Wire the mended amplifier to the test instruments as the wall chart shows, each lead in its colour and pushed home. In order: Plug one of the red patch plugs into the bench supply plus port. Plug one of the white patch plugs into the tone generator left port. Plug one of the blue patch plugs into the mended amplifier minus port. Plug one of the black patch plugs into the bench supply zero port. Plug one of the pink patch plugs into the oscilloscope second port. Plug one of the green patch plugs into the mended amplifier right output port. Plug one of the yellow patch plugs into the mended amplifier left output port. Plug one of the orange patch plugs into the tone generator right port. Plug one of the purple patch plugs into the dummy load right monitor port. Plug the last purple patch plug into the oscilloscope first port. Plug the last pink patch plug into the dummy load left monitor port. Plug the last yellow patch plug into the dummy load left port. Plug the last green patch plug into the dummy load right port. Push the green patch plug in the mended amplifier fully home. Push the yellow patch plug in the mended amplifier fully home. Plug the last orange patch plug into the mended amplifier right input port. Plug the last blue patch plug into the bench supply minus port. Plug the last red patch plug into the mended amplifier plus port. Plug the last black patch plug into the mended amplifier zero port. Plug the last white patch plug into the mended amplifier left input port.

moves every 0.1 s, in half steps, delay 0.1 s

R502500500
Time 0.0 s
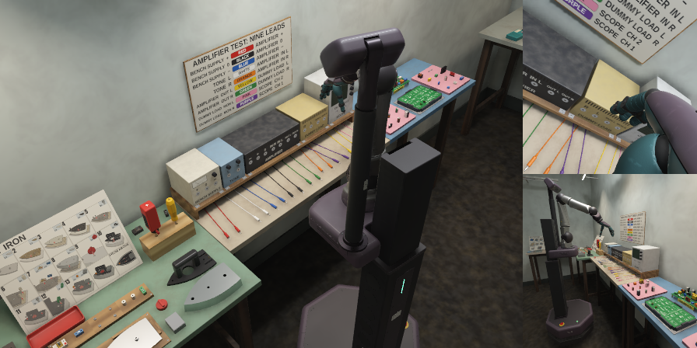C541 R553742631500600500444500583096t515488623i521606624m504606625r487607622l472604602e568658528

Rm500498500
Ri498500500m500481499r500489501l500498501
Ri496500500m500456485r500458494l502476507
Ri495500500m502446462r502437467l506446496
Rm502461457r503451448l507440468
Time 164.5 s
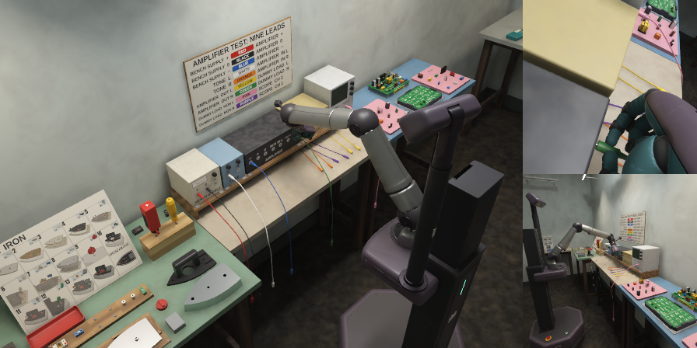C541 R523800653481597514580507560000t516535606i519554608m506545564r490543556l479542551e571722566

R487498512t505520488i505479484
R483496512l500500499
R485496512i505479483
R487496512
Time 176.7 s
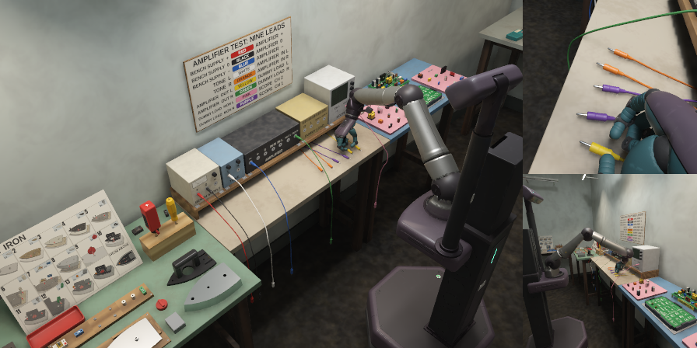C541 R578824661523594473413507451008t518530606i518564608m506544574r490540566l479539560e622734620

R501520496
R502514498
hold
hold
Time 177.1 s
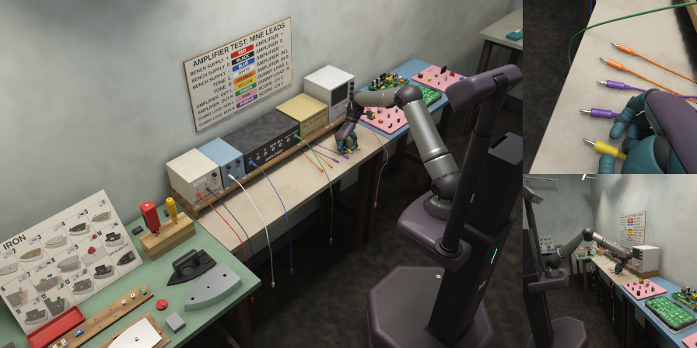C541 R578827660523594473413507451008t518530606i518564608m506544574r490540566l479539560e622735621

hold
Rt500505500i501495500
hold
Ri501495500
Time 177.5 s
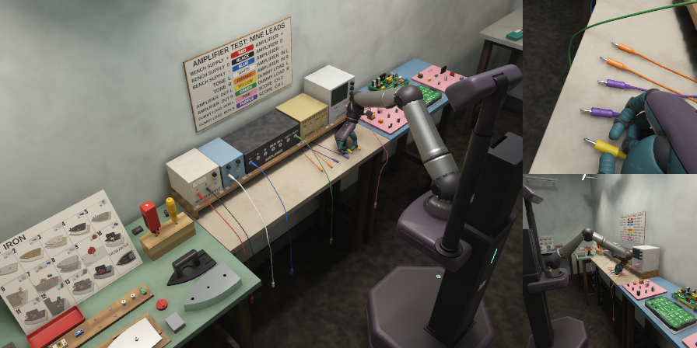C541 R579827660523594473413507451005t518533606i518561608m506544574r490540566l479539560e622735621

Ri500495500
Rt500501500i499500500
Rt500499500i500499500
Rt500500499i500498499l500500499
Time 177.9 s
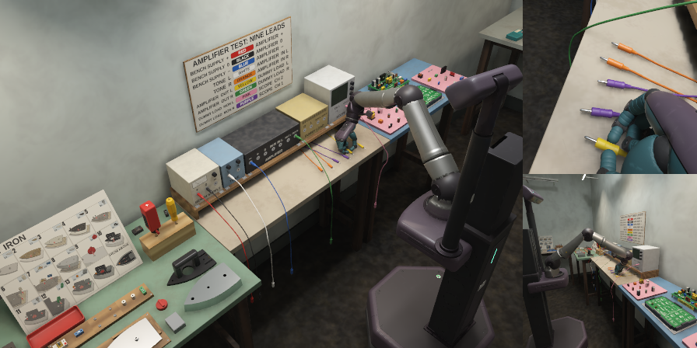C541 R579827660523594473413507451001t518535606i518558608m506544574r490540566l479539560e622735621

Rt500502498i501495498m500500497r500500497l500500497
Rt501504497i501494497
Rm500500497r500500497l501500497
Rt501505498i501494498m500500497r500500497l501501498
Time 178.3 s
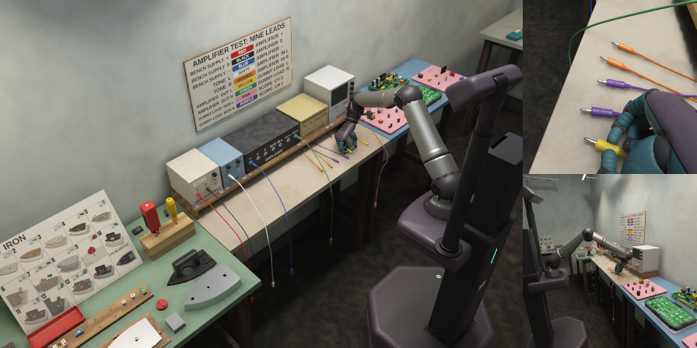C541 R579827660523594473413507451000t518535605i519556607m506544571r490540563l479539557e622735621

Rm500500497l501501498
Rt500504499i501497499m500500497r500500497l500500498
Rt499502500i500498499m500500497l500500498
Rt500502499r500501498
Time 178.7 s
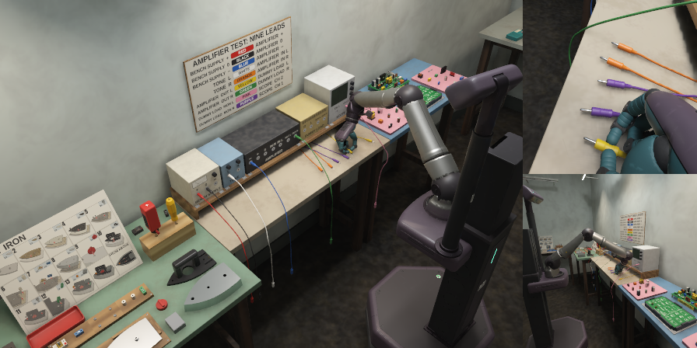C541 R579827660523594473413507451000t518535606i519555608m506544567r490540560l479540554e622735621

hold
hold
R508476503500502502500
R517452510500504502500
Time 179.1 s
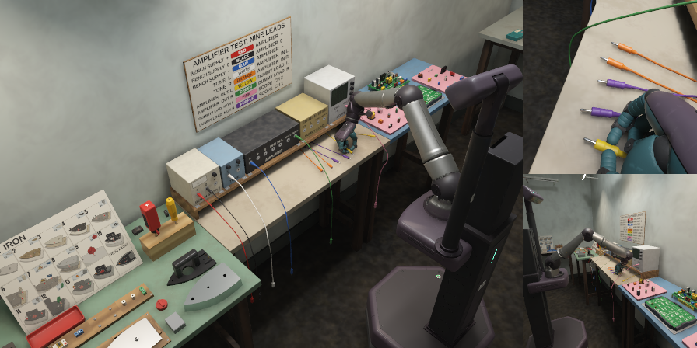C541 R579827660523594473413507451000t518535606i519555608m506544566r490541559l479540553e622735621

R535426518500506502500
R550412526502508502500e528468482
R567402534502512502500e536466481
R578394540502514504500e542466482
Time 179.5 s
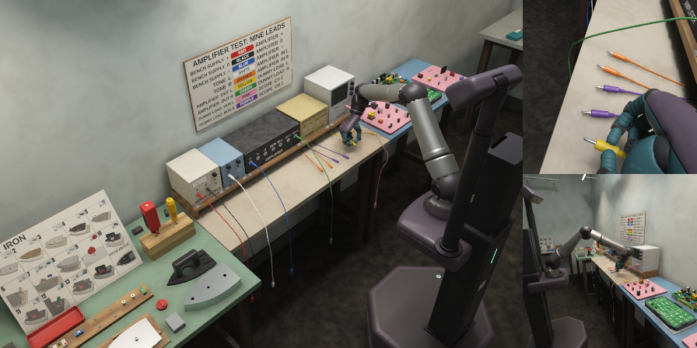C541 R585815664520594473411507455000t518535606i519555608m506544566r490541559l479540553e627730618

R582388538502518504500e546466480
R579380534504520501500
R568372523504524501500m500500501r500501501
R558364511504528499500t500504499i501497498r500501500
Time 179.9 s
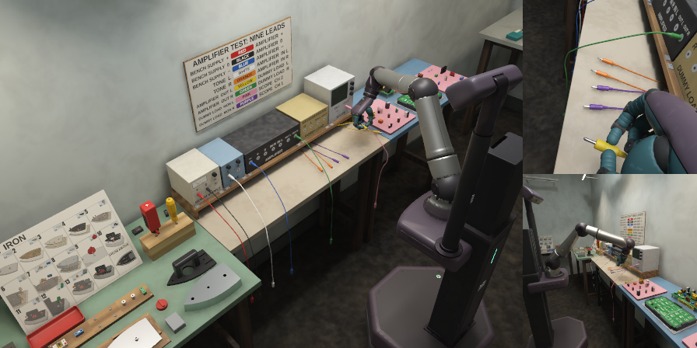C541 R596799669516595473407506463000t518535606i519555608m506544566r490541559l479540553e632726616

R546360500504534499500t500503499
R535356491506538499500
R524354481506540499500
R514354472506542499500
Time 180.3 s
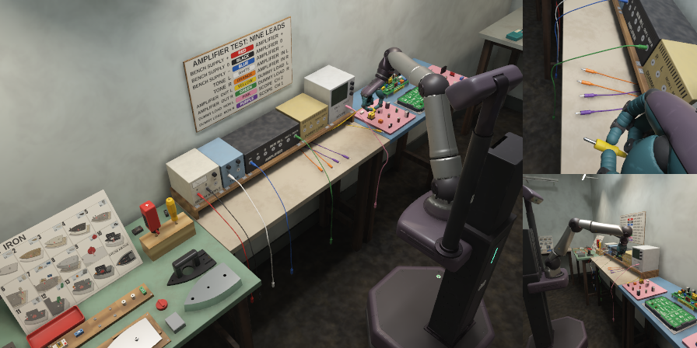C541 R602777670512596473402507481000t518535606i519555608m506544567r490542559l479540553e638718608

R503356463506546499500
R496358456506550499500
R490360451506552499500
R487360449506552499500
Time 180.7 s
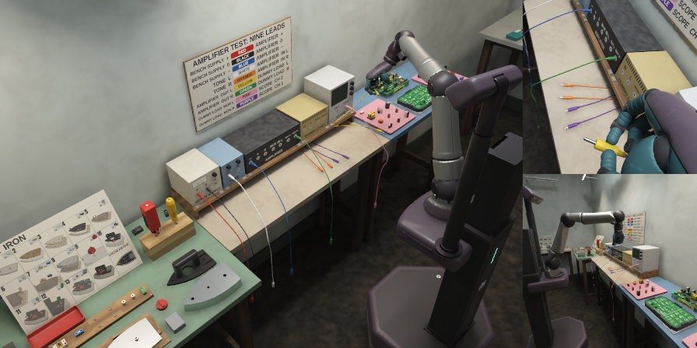C541 R603755665506597474400508506000t518535606i519555608m506544567r490542559l479540553e641709595

R487360447504552499500
R489360447504552499500
R495360448502552500500
R505360449500552502500
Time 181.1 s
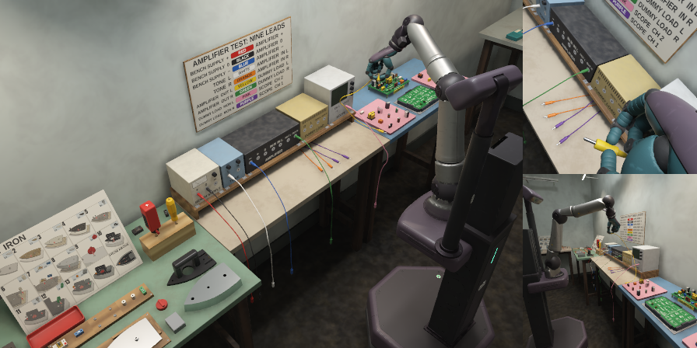C541 R600733657499597476406508534000t518535606i519555608m506544567r490542559l479540553e642703581

R516360450498552502500
R526358452495554505500
R532358451493554505500
R534362451491552505500
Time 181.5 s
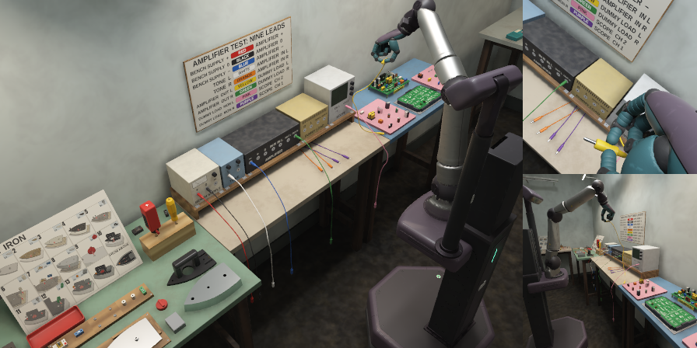C541 R602711650491597476420507559000t518535606i519555608m506544567r490542559l479540553e644700572

R530376452491552505500t501504499i500496498
R520396451491550505500m500501499
R499434448490548503500t501505498i501495497m500501498r499501499l500501499
R477474447490546501500t501505498i501494497m500501497r499501498
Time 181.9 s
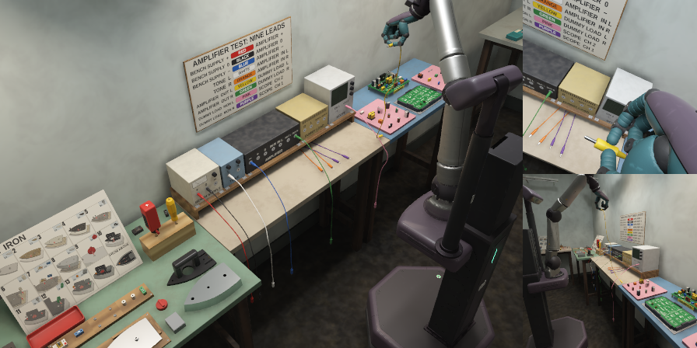C541 R606692642482595476439508579000t518535606i519555608m506544566r490542559l479540553e644700570

R452524444490544499500i501495497l500501498
R434560442490542497500t500502499i500497498r500500499l500500499
R420586442491542495500m500499501r500500501l500500501
R414598441491542495500t500503499i501496498m500499502
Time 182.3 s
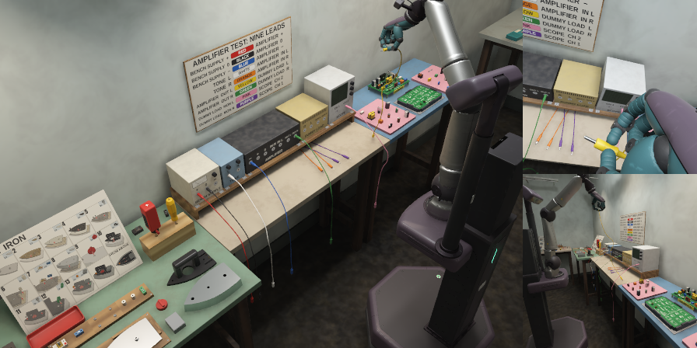C541 R598696634476594475459514590000t518535606i519555608m506545564r490543557l478541552e647699559

R412604441493540495500t501504498m500500501
R410606441494540497500t501505498i501495497r500500499l501500499
R408604441496540497500m500501498r500500498
R406602444496540499500t500506497i501494496l500500499
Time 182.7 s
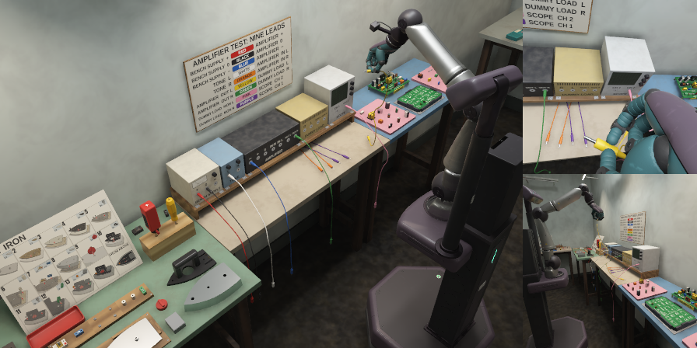C541 R582714624473593477483519597000t518535606i519555608m506545564r490543557l479541552e654699547

R404600444498540500500
R402598446500540500500t500504498i501495497
R400598446502540500500t500502499i500497498m500500501
R398596447504540499500m500499502r500500501l501500501
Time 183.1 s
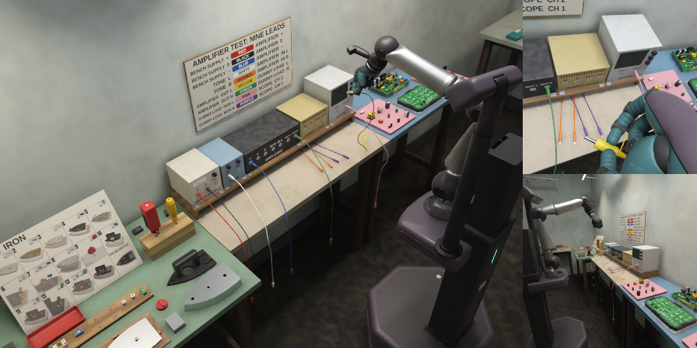C541 R569728616469593481502520598000t518535606i519555608m506545563r490542557l478541552e655699546

R398598447504540499500r500499502
R399598449504540501500m500499502l501499502
R406600456504542501500
R411604467506542501500
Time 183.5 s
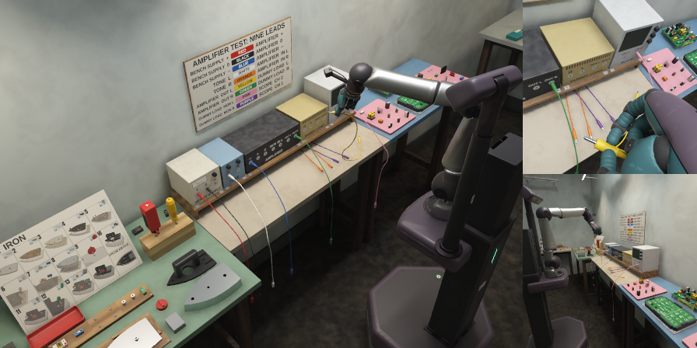C541 R552743608467594490523518596000t518535606i519555608m506544566r490542559l479541553e650699553

R419610482508546501500
R427616497510546501500
R437618512510548501500
R445618523512546502500
